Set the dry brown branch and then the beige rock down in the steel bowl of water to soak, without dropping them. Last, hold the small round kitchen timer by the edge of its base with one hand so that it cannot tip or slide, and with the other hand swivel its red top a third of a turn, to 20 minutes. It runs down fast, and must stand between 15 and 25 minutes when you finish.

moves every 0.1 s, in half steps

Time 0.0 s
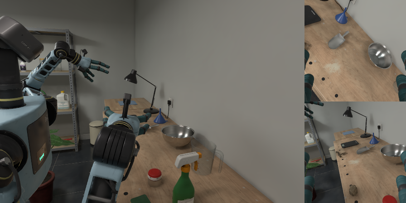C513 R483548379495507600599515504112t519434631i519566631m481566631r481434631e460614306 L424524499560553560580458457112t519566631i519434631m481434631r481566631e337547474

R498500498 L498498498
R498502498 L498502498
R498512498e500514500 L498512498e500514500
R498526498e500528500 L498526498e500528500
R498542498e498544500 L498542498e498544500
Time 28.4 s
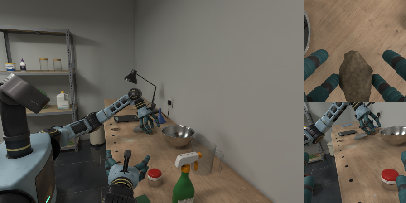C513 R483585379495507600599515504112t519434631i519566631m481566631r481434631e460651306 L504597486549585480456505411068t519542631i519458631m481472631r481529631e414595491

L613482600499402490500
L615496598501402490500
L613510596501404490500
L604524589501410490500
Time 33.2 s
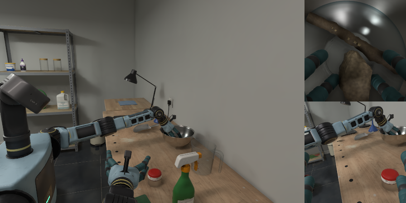C513 R483585379495507600599515504112t519434631i519566631m481566631r481434631e460651306 L538624515554581522550489414068t519542631i519458631m481472631r481528631e440593471

hold
hold
R501494508505502507500t500512500i500488500m500488500r500512500 Lt500499500m500484499r500516499
R505486523514506518500 Lm500482499r500519499
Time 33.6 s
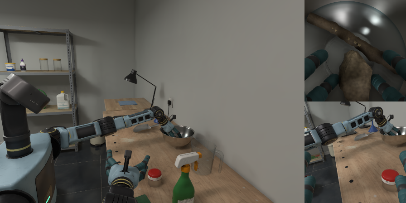C513 R483585380495506600599517504105t519440632i519561632m481561632r481439632e460651306 L538624515554581522550490414068t519542631i519458631m481468631r481531631e440592471

R512474548526512537500t500511500i500489500m500489500r500511500 Lm500480499r500521499
R519462573536518553500t500502501i500496501m500496501r500504501 Lm500491500r500509500
R522454599542524568500t500514501i500478501m500478501r500522501e466520595 L496492498m500501500r500500501
R520454619542528573500t500503500i500495500m500495500r500505500e460516618 L494484497t499499500m500504500r500496500
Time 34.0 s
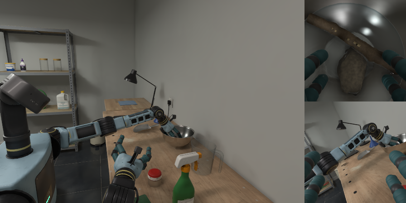C513 R487579393507487599589546500079t519452633i519546633m481546633r481454633e457654315 L538624515554581522550490414068t519542631i519458631m481456631r481545631e440592471

R509470630528532570500t500516500i500476500m500476500r500524500e456506630 L490466497r500496500
R498490633511536560500t500496498i500506498m500506498r500494498e459494624 L485448494t499500500
R487524627487538541500i500508498m500508498r500492498e481484590 L481424490t500501500
R482554617467542524500t500491499e498478564 L478408483500502502500
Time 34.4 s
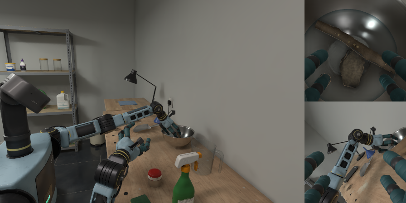C513 R487578416530489595568572486078t519452631i519546632m481546632r481454632e450653335 L536614515554581522550490414067t518541631i519458631m481458631r481542631e438590473

R480584596449544506500e513478540 L472406464500502504500
R485606573438548495500e512480532 L467418442497504510500
R491620545430552481500e512486520 L462444413496506516500
R496624520427556473500e508490513 L459466388495510522500
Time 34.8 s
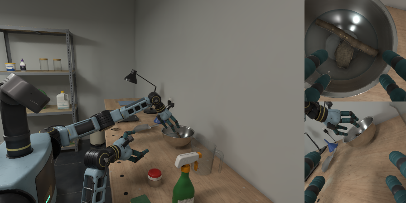C513 R486597428556519581561557445086t519449631i519551631m481551631r481449631e452650341 L531602505550584520549491413068t518542631i519458631m481458631r481542631e436586475

R503618490429558467500e510494501 L457488368493512525500
R508608471434560462500e511496495 L455498358492512529500
R509590455444556461500e512498487 L453502353492512529500
R508574451452552460500e512500487 L454502349492512531500
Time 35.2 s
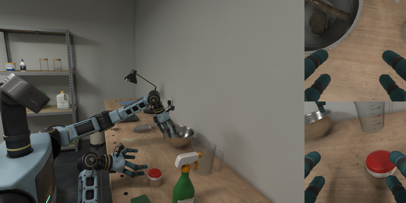C513 R488615423584527548545518412086t519449631i519551631m481551631r481449631e454650340 L524601482538592514544495410068t518542631i519458631m481458631r481542631e435587476

R507552457465540470500 L454504349492512531500
R506536468476528479500e495506495 L456504350490512531500e524480471
R504518482487516488500e490506499 L455504352490512531500e518460470
L455502352492512531500e516444466
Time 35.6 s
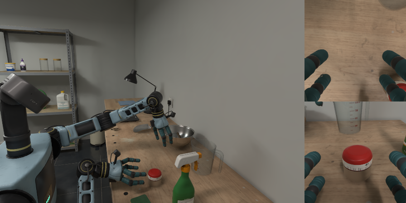C513 R489621418593521531532501405086t519449631i519551631m481551631r481449631e454651339 L518602460525597508539498408068t518542631i519458631m481458631r481542631e438585472

L453502351492512531500e515438459
L455502354492512529500e518436452
L458504364491510527500e516444450
R498498498 L464504383491508523500e516454450
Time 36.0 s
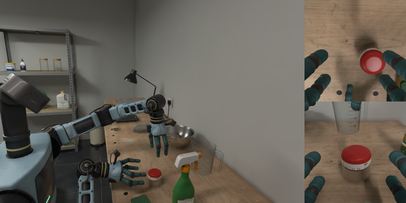C513 R489621418593521530530500405086t519449631i519551631m481551631r481449631e453651339 L509603433507600503533500406068t518542631i519458631m481458631r481542631e441574465

L472502412494506517500e515470458
L481500439497504512500
L488500466497502508500
hold
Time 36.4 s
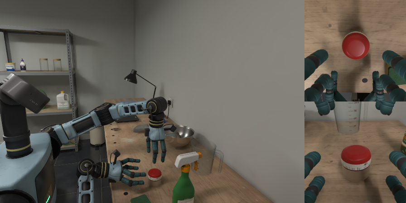C513 R489621418593521530531500405086t519449631i519551631m481551631r481449631e453651339 L506603423500600501531501405068t518542631i519458631m481458631r481542631e443570459

hold
hold
hold
hold
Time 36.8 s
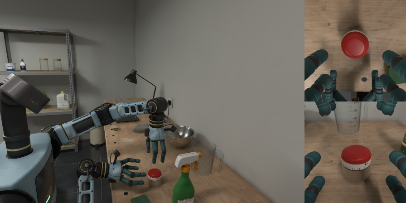C513 R489621418593521530531500405086t519449631i519551631m481551631r481449631e453651339 L506603423500600500531500405068t518542631i519458631m481458631r481542631e443571459

hold
R497498496
hold
hold
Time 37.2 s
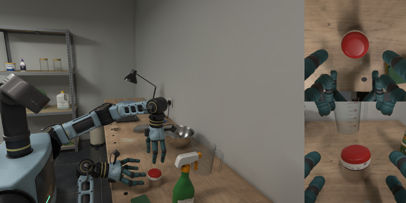C513 R489621417593521530531500405086t519449631i519551631m481551631r481449631e453651339 L506603423500600500531500405068t518542631i519458631m481458631r481542631e443571459

hold
hold
R506506501
R516514504
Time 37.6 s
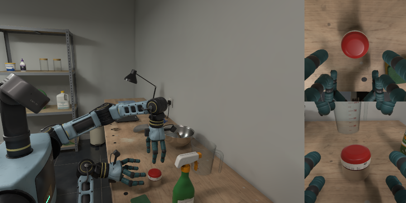C513 R489621417593521530531500405086t519449631i519551631m481551631r481449631e453651338 L506603423500600500531500405068t518542631i519458631m481458631r481542631e443571459

R533528508
R547538512
R557540515498498500500
R556536517
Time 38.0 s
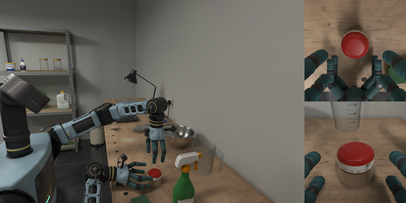C513 R497628420593521530531500405086t519449631i519551631m481551631r481449631e454651336 L506603423500600500531500405068t518542631i519458631m481458631r481542631e443571459

R553524514e519492494
R545514513e518490500
R535506508e516490502
R523502507
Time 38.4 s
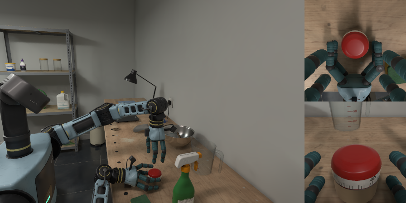C513 R505630423593521530531499405086t519449631i519551631m481551631r481449631e457650336 L506603423500600500531500405068t518542631i519458631m481458631r481542631e443571459

R512500501
hold
hold
hold
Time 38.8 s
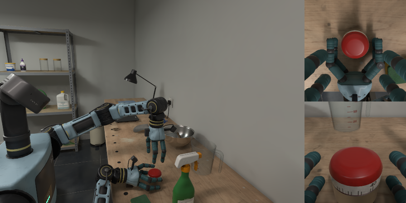C513 R506631423593521531531499405086t519449631i519551631m481551631r481449631e457650336 L506603423500600500531500405068t518542631i519458631m481458631r481542631e443571459

Rt500491500i500505501m500492501r500508501
Rt500486499i500506501m500481501r500519501
Rt500483497i500510499m500485502r500515502
Rt500483495i500511498m500481499r500519499
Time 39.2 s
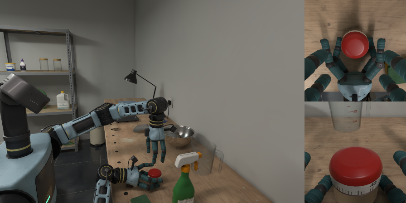C513 R506631423593521531531499405108t519433630i519558631m481538632r481463632e457650336 L506603423500600500531500405068t518542631i519458631m481458631r481542631e443571459

Rt500484494i500511498m500491499r500518498
Ri500509498m500484499r500518498
Ri500508498
Ri500508497m500481497
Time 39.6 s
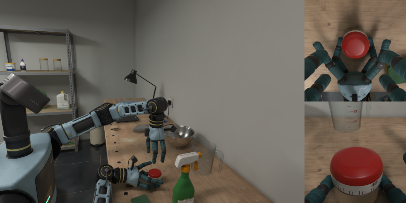C513 R506631423593521531531499405112t519420624i519569629m481537633r481465632e457650336 L506603423500600500531500405068t518542631i519458631m481458631r481542631e443571459

Ri500507498
Ri500507498
Ri500506498m500482497r500517497
Ri500506497
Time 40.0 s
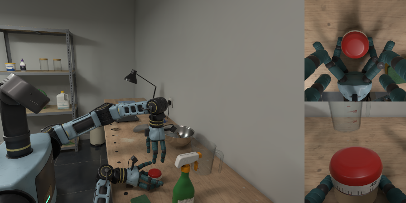C513 R506631423593521531531499405112t519420624i519577626m481537632r481464633e457650336 L506603423500600500531500405068t518542631i519458631m481458631r481542631e443571459

hold
hold
L498516498t500503500i500497500m500497500r500503500
L500536498
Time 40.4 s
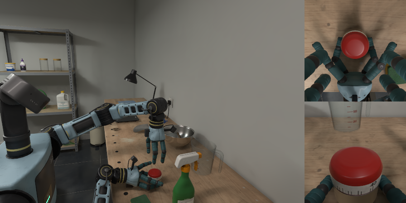C513 R506631423593521531531499405112t519420624i519580624m481537632r481464633e457650336 L506605423500600500531500405070t518543631i519457631m481457631r481543631e443571459

L502568500
L502590500r500502500
L500596500
L498584498
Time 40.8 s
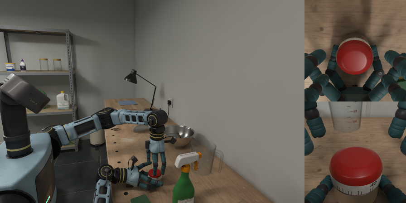C513 R506631423593521531531499405112t519420624i519580624m481537632r481465632e457650336 L507619423500600500531500405073t518545631i519455631m481455631r481545631e443577462

L498562498
L498540498
L498520500
hold
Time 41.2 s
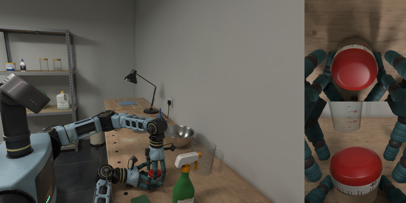C513 R506631423593521531531499405112t519420624i519580624m481537632r481464632e457650336 L507626423500600500531500405073t518545631i519455631m481455631r481545631e444581464

hold
hold
Lt500494500i500506500m500506500r500494500
Lt500488500i500512500m500512500r500488500
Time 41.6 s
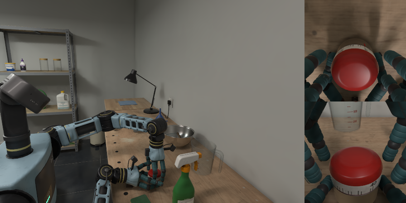C513 R506631423593521531531499405112t519420624i519580624m481537632r481464632e457650336 L507626423500600500531500405069t518542631i519457631m481457631r481543631e443581464

Lt500488500m500512500r500488500
Lt500489500i500512500m500512500r500488500
Lt500492498i500512498m500513498r500487498
Lt500481495i500529492m500529492r500471492
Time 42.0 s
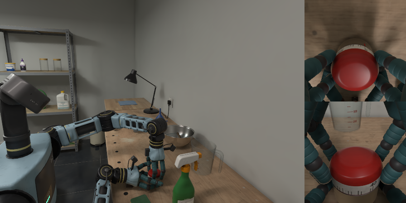C513 R506631423593521531531499405112t519420624i519580624m481537632r481464632e457650336 L507626423500600500531500405046t518531631i519469631m481467631r481532631e443581464

L498498498500502500500t500471489i500542480m500545480r500456480
L498498498500516500500t500473490i500541481r500457481
L498498498500534498500t500477492i500536485m500539484r500462484
L498498498500562498500t500481495i500532489m500534488r500467488
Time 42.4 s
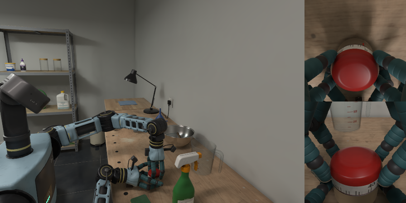C513 R506630423593521531531499405112t519420624i519580624m481537632r481464632e457650336 L507626423500600500519500402042t519529630i519470631m481468631r481531631e443581464

L498498498500586498500t500483496i500528491m500531490r500470490
L498498498500600500500t499485496i500526492m500529491r500473491
L500498498500606500500t499486497i500524493m500527492r500474492
L500498498500606500500t499487497i500523493m500526493r500475493
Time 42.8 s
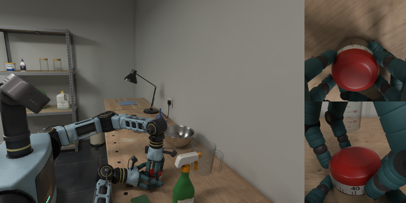C513 R506631423593521530531499405112t519420624i519580624m481537632r481464632e457650336 L507626423500600501463501407043t519529630i519470631m481468631r481531631e444582464

L498498498498608500500m500525493r500476493
L498498498498608500500i500522494
L498498500498608498500m500526493r500475493
L498498500500608498500
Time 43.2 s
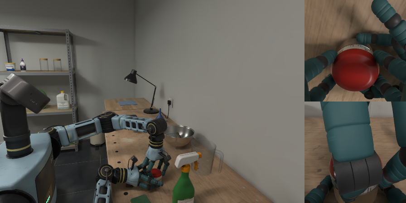C513 R506630423593521530531499405112t519420624i519580624m481537632r481464632e457650336 L507626423500600500415500447043t519529630i519470631m481468631r481531631e444583464

L498498500500608498500
L500498500500608500500
L500498500500604500500
L500498500500590500500
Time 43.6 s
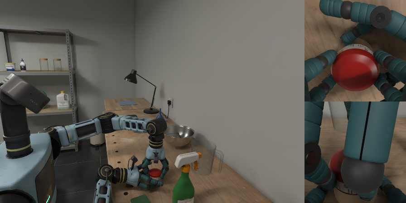C513 R506630423593521530531499405112t519420624i519580624m481537632r481464632e457650336 L507626423500600500400500507043t519529630i519470631m481468631r481531631e444584464

L500498498500572500500i501523493m501526492
L500498498500546500500
hold
hold
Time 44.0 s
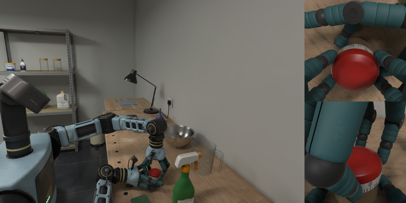C513 R506630423593521530531499405112t519420624i519580624m481537632r481464632e457650336 L507626423500600500406500533043t519529630i519470631m481468631r481531631e444584464

Lt500486497i501523493m501527492r501474492
hold
hold
Rm500491499r500509499 Lt499493498i500512497m500514497r500486497
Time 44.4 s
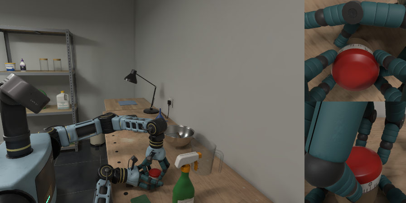C513 R506630423593521531531499405112t519420624i519580624m481537632r481464632e457650336 L507626423500600500406500533043t519529630i519470631m481468631r481531631e444584464

Rm500499500r500499500 Lt499500500i500499500m500499500r500499500
Rm500502500r500498500 Lt500502500i500498500m500498500r500502500
Rm500504500r500496500 Lt500504500i500496500m500496500r500504500
Rt500504502i500496502m500516499r500485499 Lt500510500i500489500m500490500r500510500
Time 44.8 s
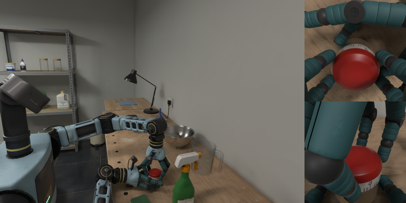C513 R506631423593521531531499405112t519420624i519580624m481540632r481461633e457650336 L507626423500600500406500533050t519533630i519467631m481465631r481535631e444584464

Rt500508504i500492504m500529498r500473498 Lt500519500i500481500m500483500r500518500
Rt500510505i500490505m500525498r500474498 Lt500515501i500485500m500487500r500514500
Rt500509505i500491505m500516499 Lt500508501i500491500m500493500r500507500
Rt500507503i500493503r500492499 Li500498500
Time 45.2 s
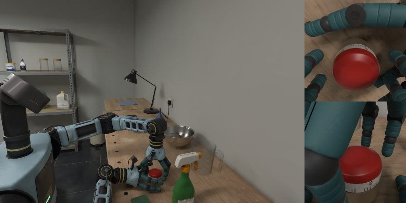C513 R506631423593521531531499405112t519430630i519570629m481565631r481435631e457650336 L507626423500600500406500533081t519549631i519452631m481452631r481547631e444584464

Rt500506502i500495502
Rt500505502 L496492500r500502500
Rt500504501 L496478500
R494498497t500503501 L494454499r500503500e497474496
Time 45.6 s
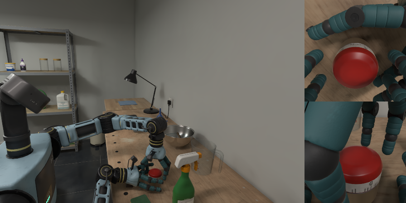C513 R506630423593521530531499405112t519435631i519567630m481566631r481434631e457650336 L507624423500600500405500533081t519549631i519452631m481452631r481546631e444584464

R483496494 L492426499
R463490488 L480406500r500504499
R440480479 L466394500
R422464475t500498500e483506504 L458404501r500500499e479446506
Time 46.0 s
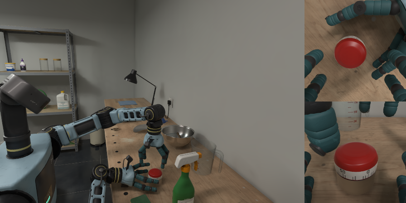C513 R500629421593521531532499405112t519436632i519567630m481566631r481434631e456651336 L504609423501600500405501533080t519548631i519452631m481452631r481550631e443577463

R411446471e484502516 L462426501r500499500e479452508
R417440474e487496525 L472454501500500500500e483466504
R432446478e481500526 L486478500
R456462485e477502521
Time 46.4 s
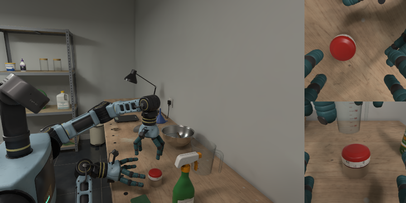C513 R488620417593521531532500405112t519434631i519567630m481566631r481434631e453651338 L499601424501600500406501533080t519548631i519452631m481452631r481548631e439570465

hold
hold
R496496498
hold
